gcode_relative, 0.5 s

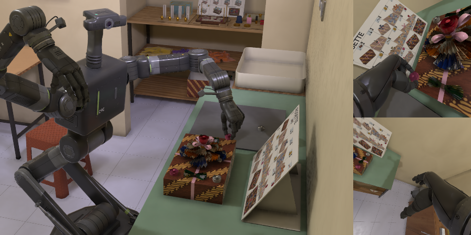R 353 -484 481, 0 0 -100, 100 0 0, 96, tips 15 -12 123, 21 106 124, 4 106 125, -13 107 122, -28 104 102. L 586 152 113, 0 0 -100, -86 51 0, 14, tips 14 -27 124, 15 -67 125, 7 -45 63, -10 -42 56, -22 -42 51. Base. Camera 1149 -1321 977, -43 78 -45, 87 49 1

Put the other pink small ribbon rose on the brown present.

T2 G91 G1 X-1.9 Y-0.2 Z-9.4 A0.0 B0.0 C0.0 S0.0
